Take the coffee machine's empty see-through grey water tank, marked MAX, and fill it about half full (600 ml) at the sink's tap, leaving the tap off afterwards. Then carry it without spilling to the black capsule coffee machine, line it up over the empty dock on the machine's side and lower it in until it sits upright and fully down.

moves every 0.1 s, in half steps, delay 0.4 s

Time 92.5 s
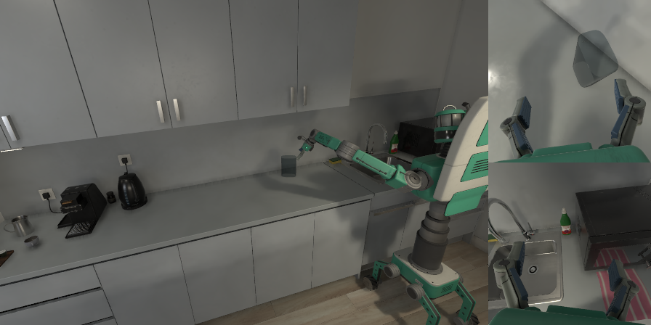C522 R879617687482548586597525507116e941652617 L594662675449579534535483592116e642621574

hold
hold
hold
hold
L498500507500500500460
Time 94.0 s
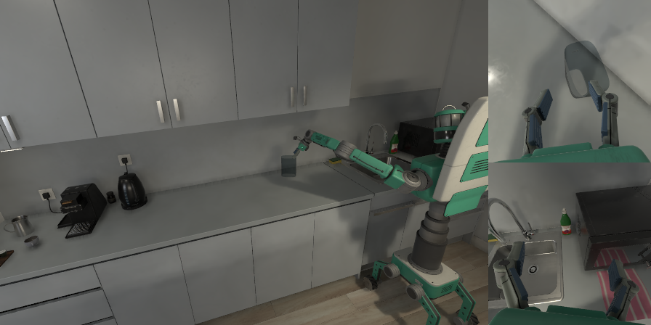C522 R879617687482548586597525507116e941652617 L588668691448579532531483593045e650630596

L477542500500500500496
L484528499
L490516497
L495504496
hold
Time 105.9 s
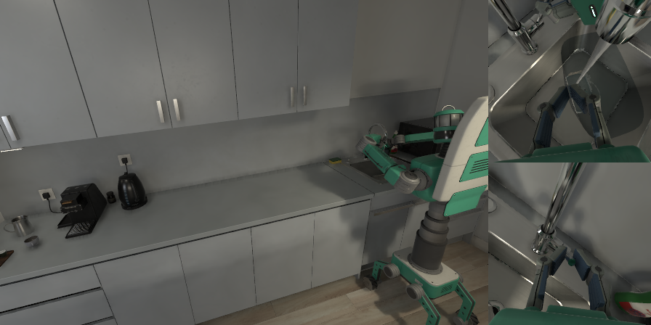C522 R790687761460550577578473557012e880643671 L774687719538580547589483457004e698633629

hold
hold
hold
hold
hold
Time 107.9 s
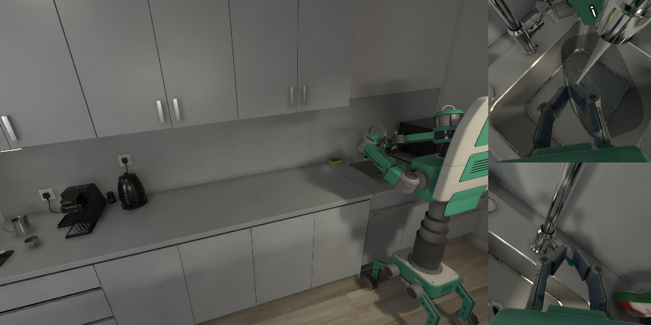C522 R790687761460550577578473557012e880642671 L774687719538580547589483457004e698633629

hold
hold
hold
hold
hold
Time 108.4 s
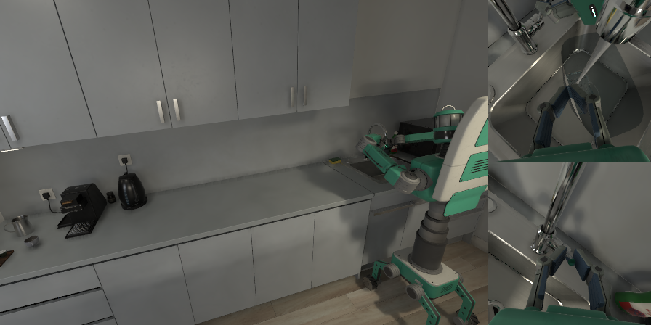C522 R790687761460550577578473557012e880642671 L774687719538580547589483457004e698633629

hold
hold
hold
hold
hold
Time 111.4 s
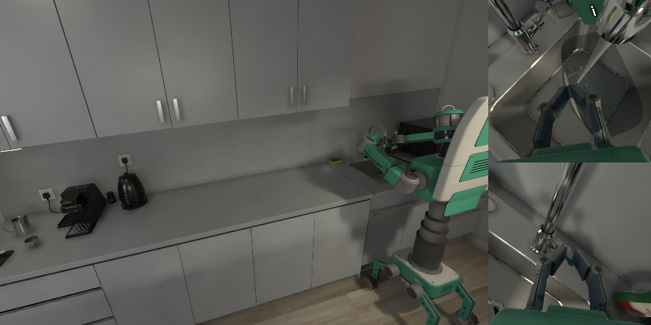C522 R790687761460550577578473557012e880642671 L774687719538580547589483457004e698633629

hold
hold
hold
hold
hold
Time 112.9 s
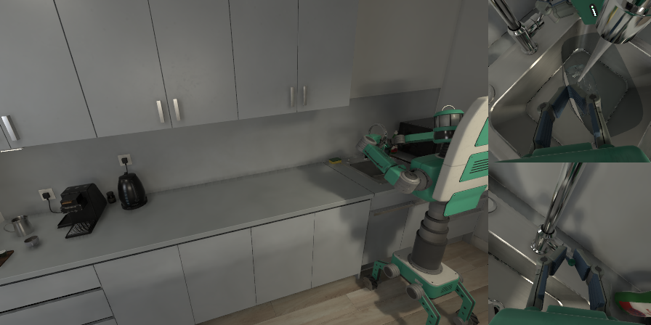C522 R790687761460550577578473557012e880642671 L774687719538580547589483457004e698633629

L499492496
hold
hold
hold
hold
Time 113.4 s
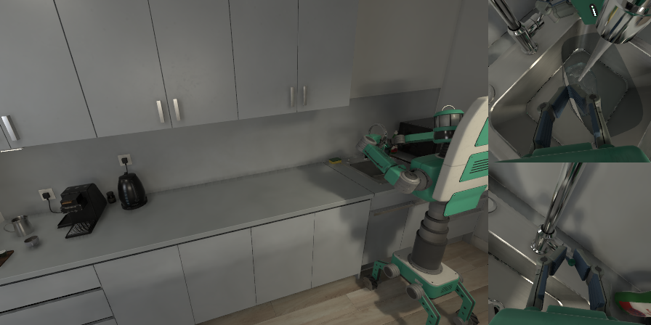C522 R790687761460550577578473557012e880642671 L774687719538580547589483457004e698633629

R500496503493498501500
R499490511487496503500
R495484526481494508500
R494478541477494510500
R491480547473496511500
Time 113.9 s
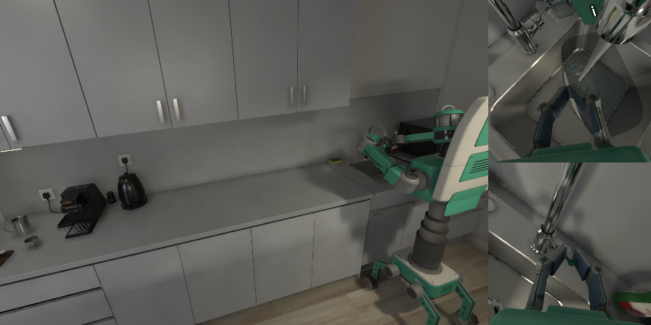C522 R790687761460551576577474558012e880642671 L774687719538580547589483457004e698633629

R491484547473498511500
R492490539476500508500
R494494528482500506500
R497496515491500502500
hold
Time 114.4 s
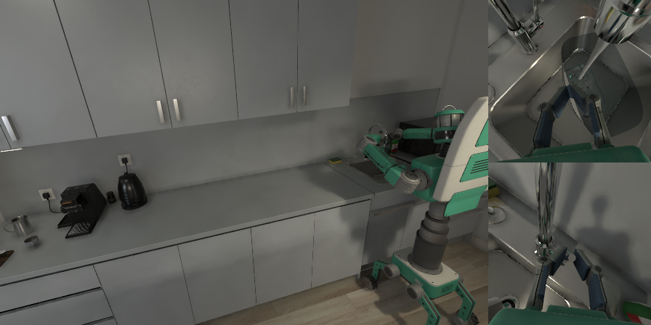C522 R788683769452563560575495566013e871643673 L774687719538580547589483457004e698634629

hold
hold
hold
hold
R501496504503500500510
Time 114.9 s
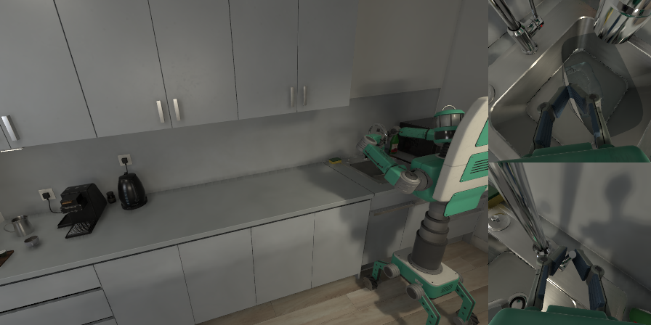C522 R787683773450568554575503567012e865646674 L774687718538580547589483457004e698633629

R501496504503500500506 L496492495
R503494500503502500520 L493490488499500496500
R506488495 L488486479
R517474479504500502529 L483480465499500496500
R528456455506500501500 L478470452499500496500
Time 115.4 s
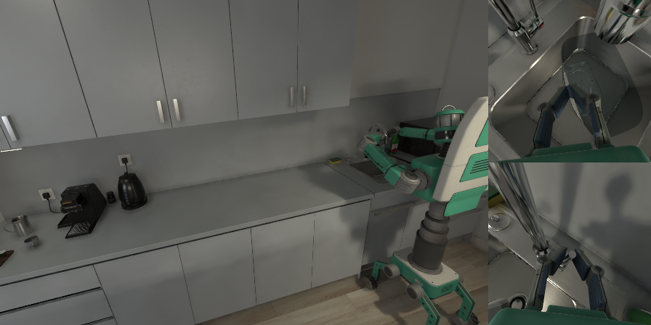C522 R787683773450568554574502567012e865646674 L774687718538580547589483457004e698633629

R541446432506498501527 L472458438499500496500
R543444416506494501500 L466450433499500496500
R543454403502490499504 L460448432499500496500
R539462394499488498500 L457446432499502496500
R535468389496486498503 L456446430500504497500
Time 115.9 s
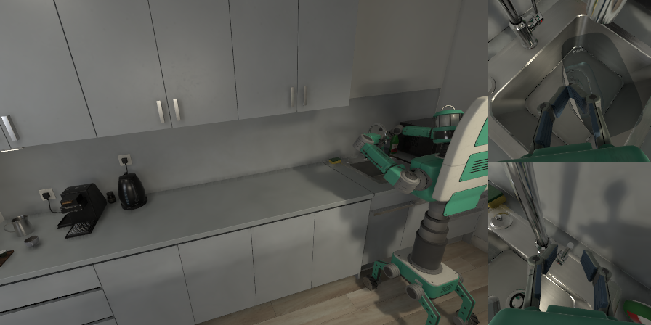C522 R793676766449565556575501566048e877640671 L770683710540579546588481457004e689628624

R534468390496486495500 L455450429500506497500
R534468387496484495504 L452460426500510497500
R532470389498484497500 L448468424500512497500
R535470389496484498503 L446476421499516498500
R535470389495484496500 L447480419499518498500
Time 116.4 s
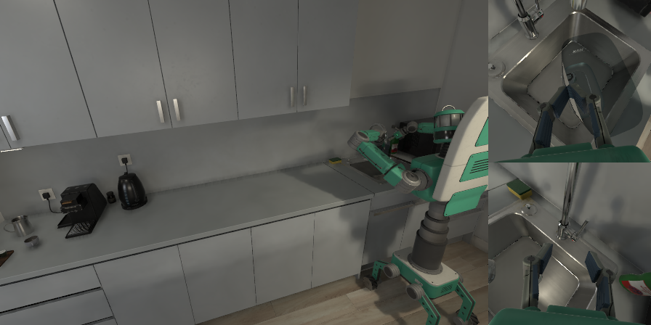C522 R804667741445566551568500573055e900634659 L760671693542579545587479455004e674619611

R535468389495484496503 L446484418500520497500
R534470390496486495500 L445486419502520499500
R535470392496486495504 L446486421502520499500
R533470396496486495500 L448486424499520498500
R528474412498486497500 L453488430499518498500
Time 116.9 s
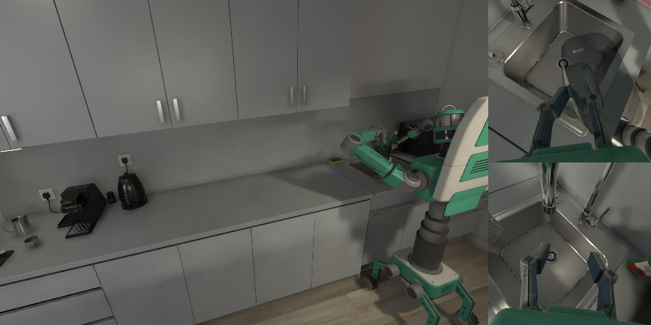C522 R813660713440568543558500581065e918635646 L747666673548578539580479443004e656621597

R518482435 L462490441499514498500
R510488461497494500500 L471490457500510497500
R504494482 L479492470500508497500
L486494483
L493494491499502498500
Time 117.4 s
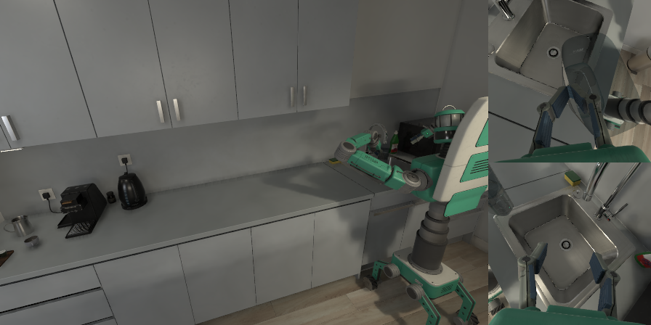C522 R821655690438570536550499587069e928639635 L735664655553579531570480432004e643628583

hold
R500496497
hold
hold
hold
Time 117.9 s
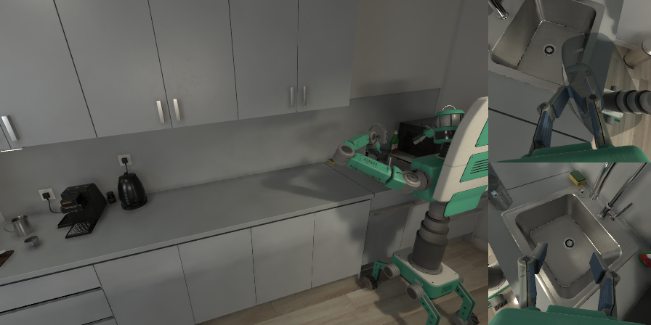C522 R822654689438570534548500588069e929639635 L732663651555578529567480429004e640630579

B500502500
L499494496498500497500 B500506500
B500512500
B500517500
B500522500
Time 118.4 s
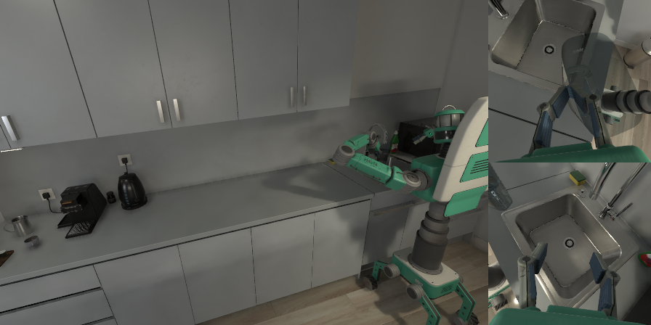C522 R822654689438570534548501588069e929639635 L733663652555578529567480429004e640630579

B499526500
B499531500
B499535500
B500539500
B499543500
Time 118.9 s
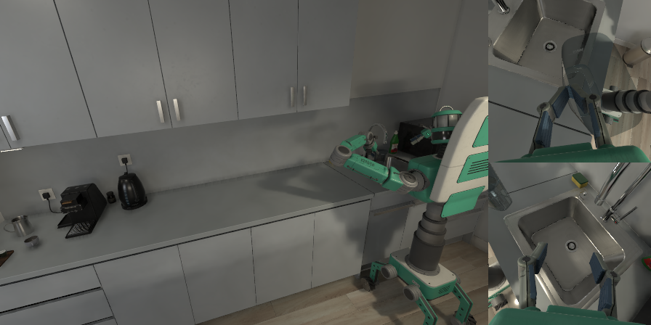C522 R813654686438570534548501588069e920639633 L724664649555578528567479429004e631630576

B499548500
B499552500
L496494495 B499555500
B499559501
B499562501
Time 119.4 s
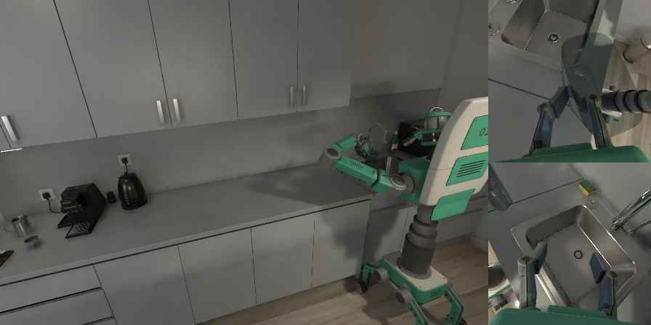C522 R794654680437570534548501588069e900639626 L704664643555579528567479429004e611630570

B499565500
B499568500
B499571500
B499573500
B498574500
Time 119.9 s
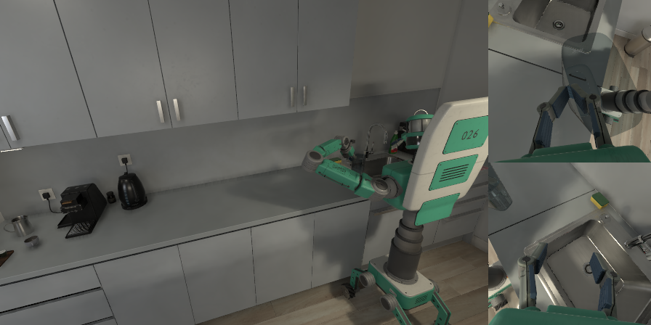C522 R764654671438570534548500588069e871639617 L675664634555578529567478429004e582630560

B498576501
B499578501
B499579500
B499580500
B498580500
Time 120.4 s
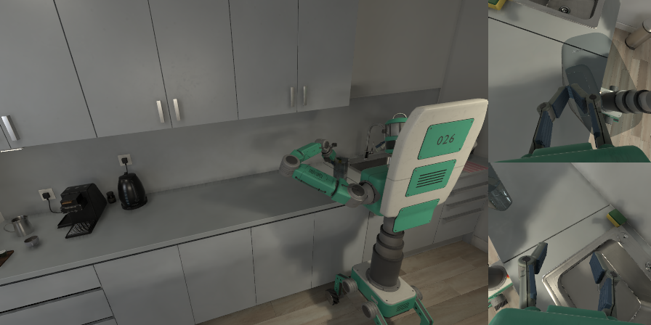C522 R728654660438570534548500588069e835639606 L639664622555578529567478429004e547630549

B498580501
B498580500
B499580500
B499579500
B499578501
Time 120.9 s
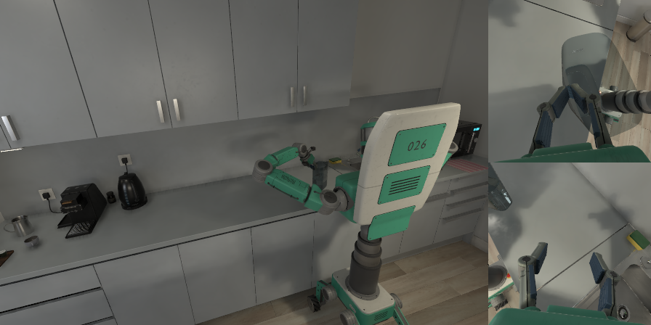C522 R689654648437570534548500588069e796639594 L600664610555578529567478429004e508630537

B499577501
B499576500
B498573500
B498571500
B499569501
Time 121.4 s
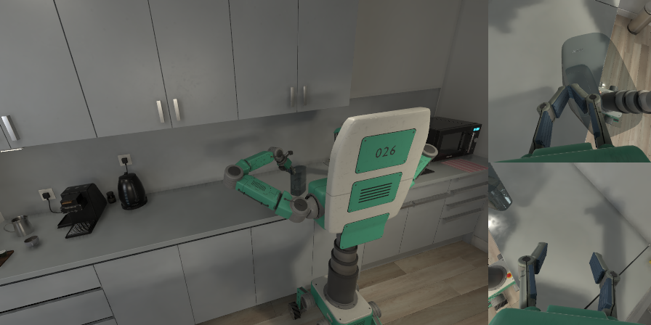C522 R650654636437570534548501588069e758639582 L561664598555578529568479429004e469630525

B499566500
B499563500
B499560500
B499557501
B499553500
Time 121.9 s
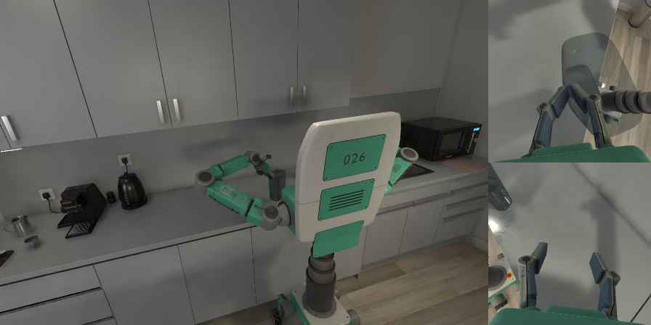C522 R616654625437570534548500588069e723639572 L527664587555578529568479429004e435630514

B499549500
B499545500
B499541501
B500536500
B500532500
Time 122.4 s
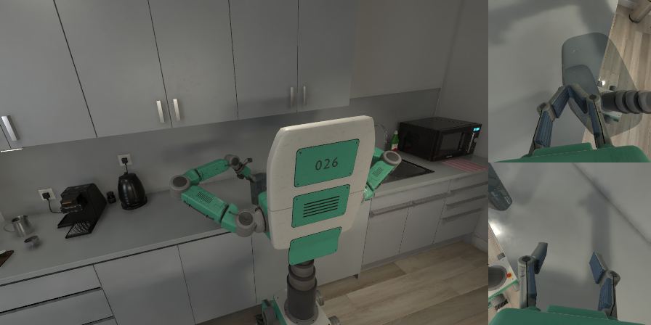C522 R588654616438570534548500588069e696639563 L499664578555578529568478429004e408630505

R504498499500500500500 B500527500
R506498498 B499523500
B499518500
B499514500
B500508500
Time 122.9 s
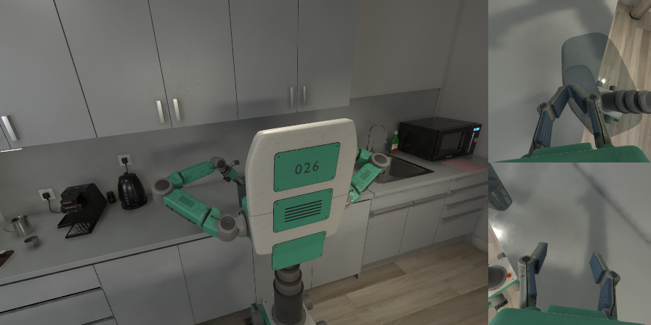C522 R571654611438571534548500588069e679639558 L482664573555578529568478430004e391630500

hold
R504498499 B500503500
B500506500
B500512500
B500517500
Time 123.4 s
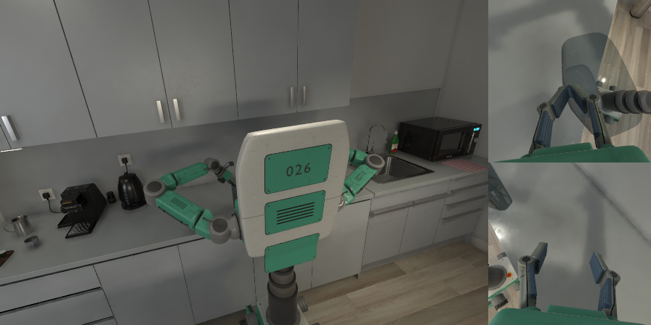C522 R565654608438571534548500588069e673639556 L476664571555578529568478429004e385630498

L491494495500500497500 B499522500
B499527500
B499531500
B500535500
B499539500
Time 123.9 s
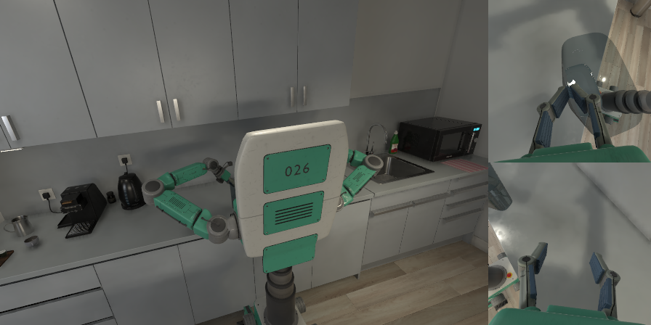C522 R560654607437570533548501588069e667639554 L471664570555579529568479430004e378630496

B499543500
B499547499
B499552499
B499556500
B498559500
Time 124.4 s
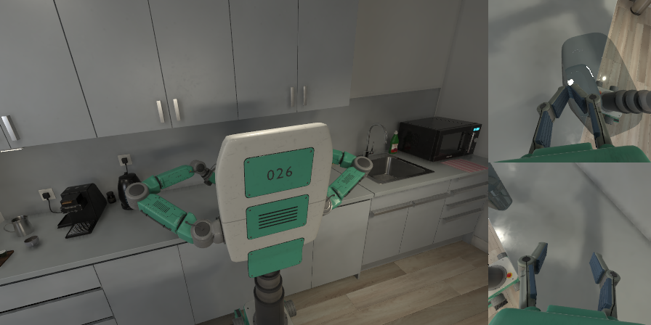C522 R542654601437570534548500588069e649639548 L453664564555578529568479430004e360630490

B499562500
B498565500
B499568500
B498571499
B499573499
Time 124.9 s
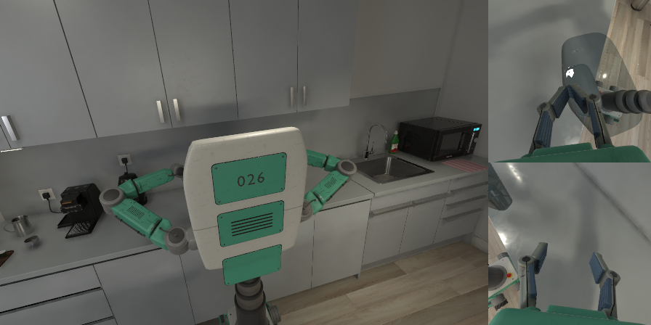C522 R514654592438570534548500588069e621638539 L425664555555578529568479429004e333630481

B498575500
B498577500
B498578500
B498578500
B498579500
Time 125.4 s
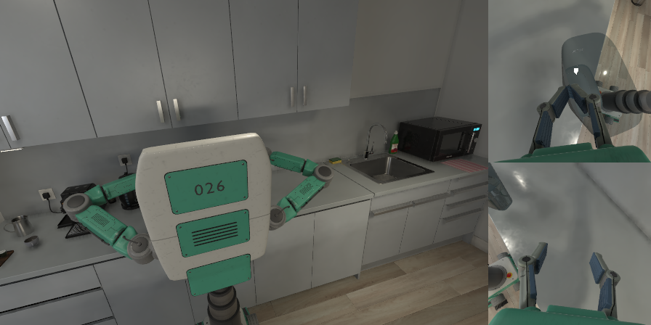C522 R480654581438570534548500588069e587639528 L391663544555578529567479429004e299630470

B498580499
B498581499
B498581500
B499580500
B499579500
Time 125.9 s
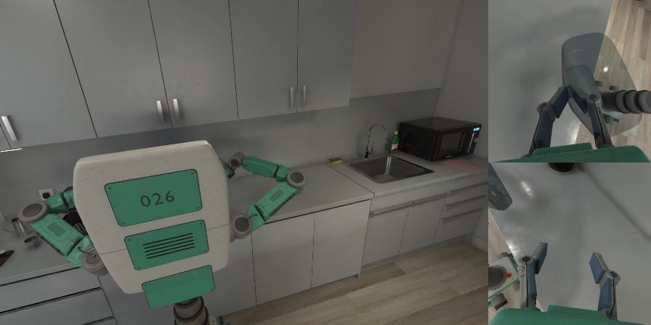C522 R442654569438570534548500588069e549639515 L353663531555578529567479429004e260630458

B498578499
B498576499
B498575500
B498573500
B498571500
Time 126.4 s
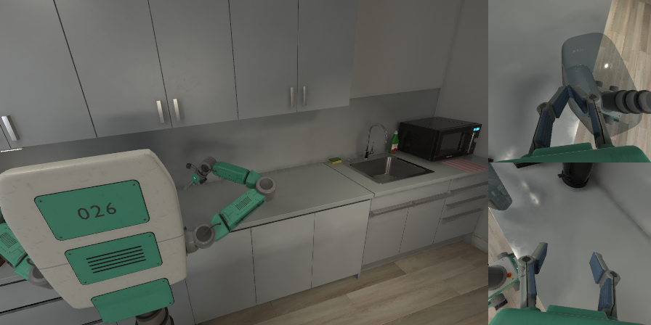C522 R403654556438571534548500588069e510639503 L314664519555578529567479429004e222630446

B499568500
B499565500
B499562499
B498559499
B498556500
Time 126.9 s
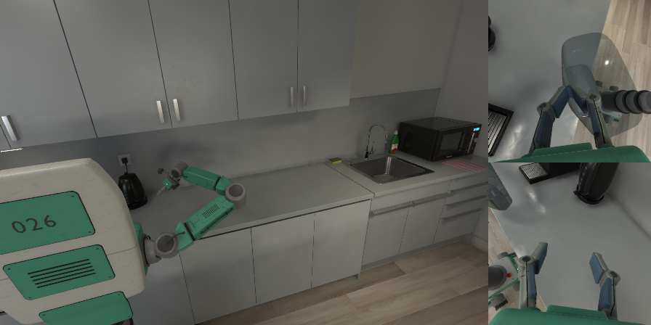C522 R367654545438571534548500588069e475639491 L278663508555578529567479429004e186630435

B499552500
B499548500
B499544500
B499540500
B500535500
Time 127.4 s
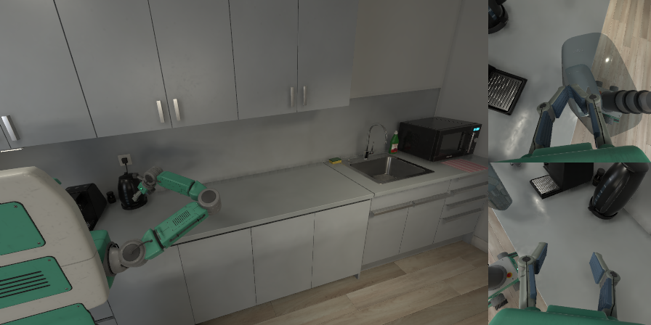C522 R339654536438571534548500588069e447639482 L250663499555578529567479429004e158630426

B499531500
B499526500
B499522500
B500517500
B500512500
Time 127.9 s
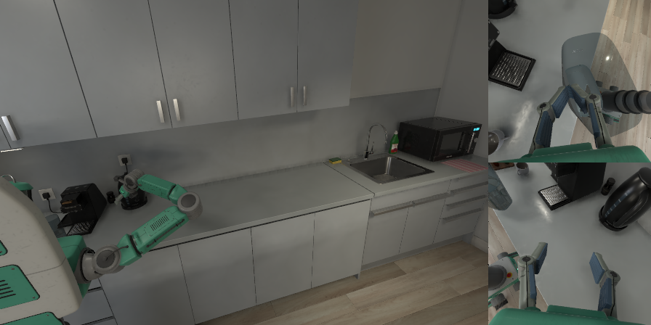C522 R320654530438571534548500588069e428639476 L231664493555578529567479429004e139630421

B500506500
hold
hold
hold
hold
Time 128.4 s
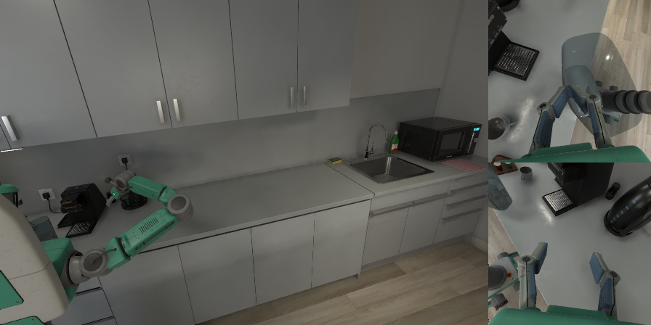C522 R312654528438571534548500588069e420639474 L223664491555578529567479429004e132630418

hold
L493494501499498498500
L485494504499494498500
L476494511500488497500
L467494516500484497500
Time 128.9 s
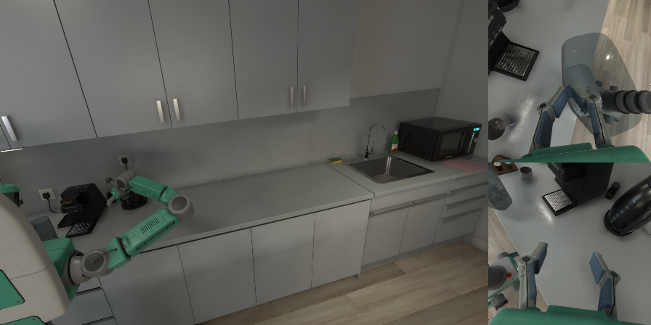C522 R313654528438570534548500588069e420639474 L224663491555578529567479429004e132630418

L454492523499478498500
L445492530500474500500
L439494535500470500500
L435494538499470498500
L435494538499468498500
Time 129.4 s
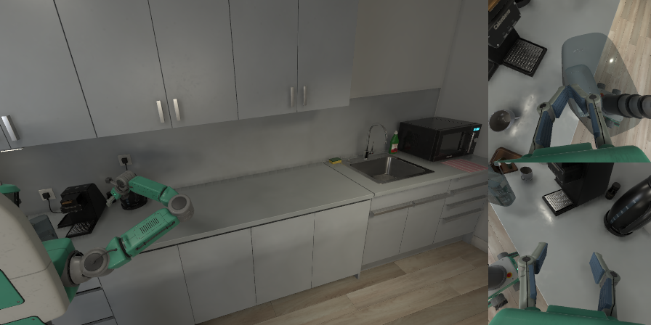C522 R313654528438570534548500588069e420639474 L217664495552578535575478437004e130630416

L438492541500468497500
L444494546502468499500
L451496554499468498500
L458500560499468498500
L464500568499470498500
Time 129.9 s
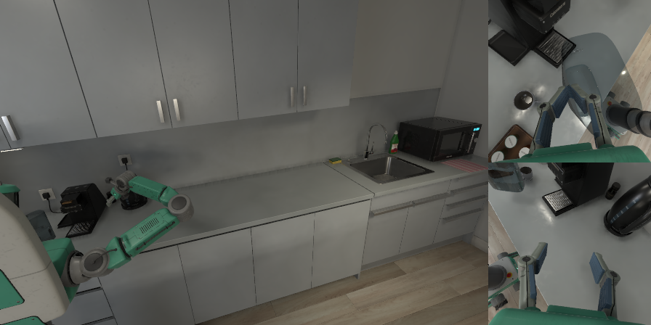C522 R313654528438571534548500588069e420639474 L201664505540579547589479460004e129630412

L472500575502470499500
L477500581502468499500
L481500580502470499500
L482502575500472500500
L487500561502476499500
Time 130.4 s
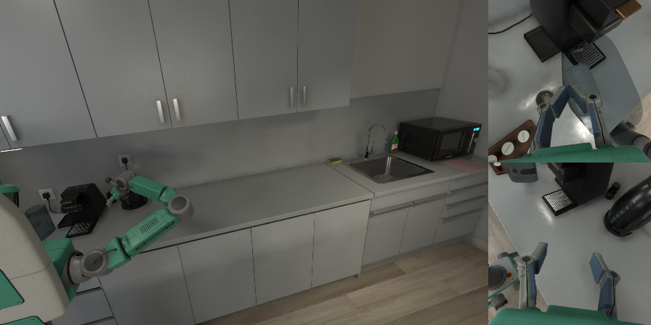C522 R313654528438571534548500587069e420639474 L190665522526579556597479486004e133627419

L490498549502480499500
L493494533502486499500
L496494521502492499500
L498494507
hold
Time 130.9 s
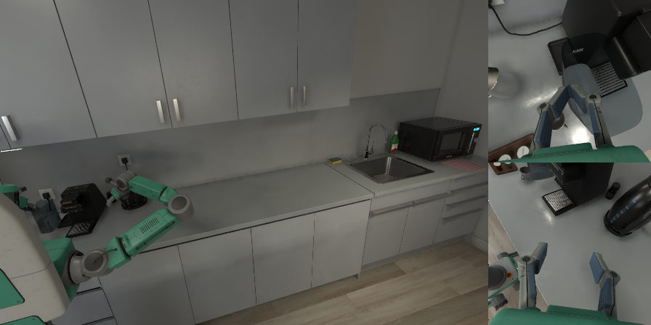C522 R313654528438571534548500588069e420639474 L186667541511579560597479509004e142623431

hold
hold
hold
hold
L498494507
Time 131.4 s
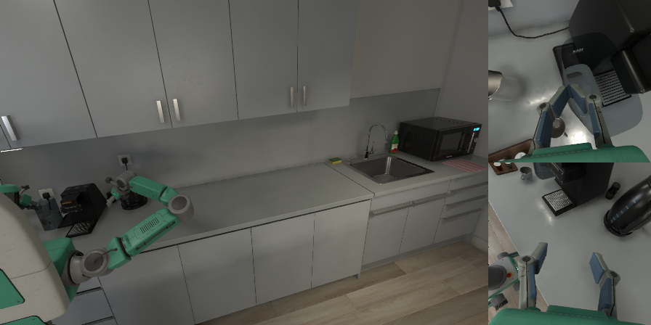C522 R313654528438571534548500588069e420639474 L185667544509579560597479512004e144623434

L496498521503500498500
L494502541
L493506556
L492508567502498499500
L490508571
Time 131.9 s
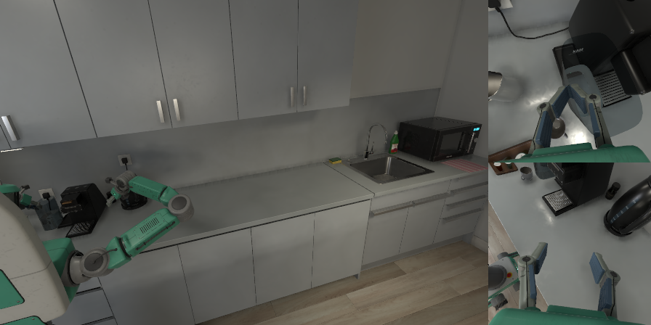C522 R313654528438570534548500588069e420639474 L185668546509579561597479512004e145624435

L490506571
L489506567
L491506557
L494504548
L497506532503500498500
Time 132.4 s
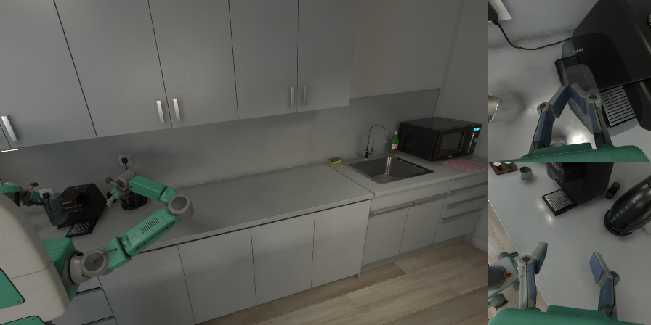C522 R313654528438571534548500587069e420639474 L182671564509579561597479513004e154630448

L499508518
R499496496 L498510507
L500514500
L499516496
L499514496
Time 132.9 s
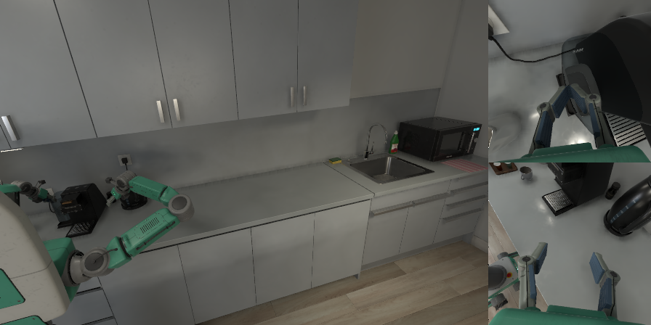C522 R313654528438571534548500588069e420639474 L181675576509578561597479513004e163636458

L498508494
L501504494
hold
hold
hold
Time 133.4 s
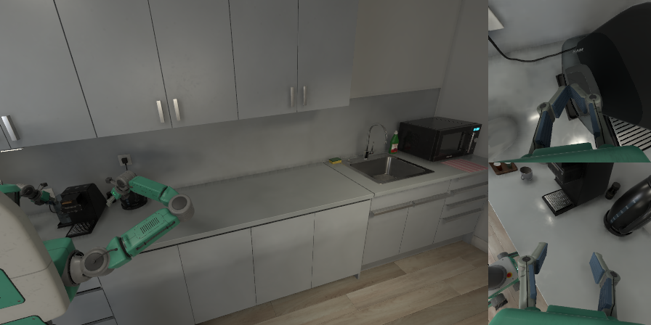C522 R313654528438571534548500588069e420639474 L181680577509578561597479513004e163639459

hold
hold
hold
hold
L501494494500500500526
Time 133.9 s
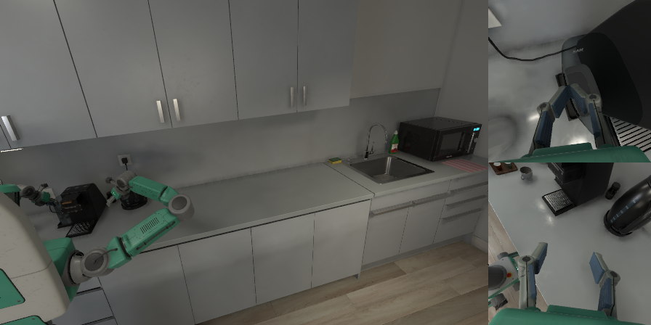C522 R313654528438571534548500588069e420639474 L181681577509578561597479513004e163639459

hold
hold
hold
hold
hold
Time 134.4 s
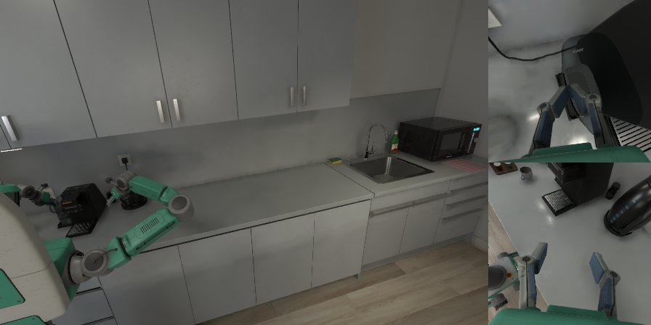C522 R313654528438570534548500588069e420639474 L181681577508579561597480513004e163639459

hold
hold
L499494493
L500484490
L502470483500500500503
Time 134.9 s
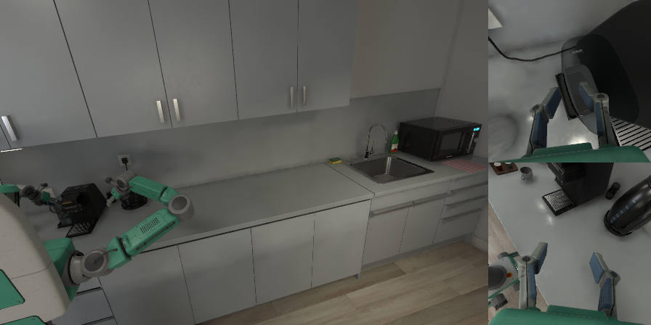C522 R313654528438570534548500588069e420639474 L181681577509579561597479513032e163639459

L506454475
L507442464500500500508
L506436452
L506442439500500500514
L508450425
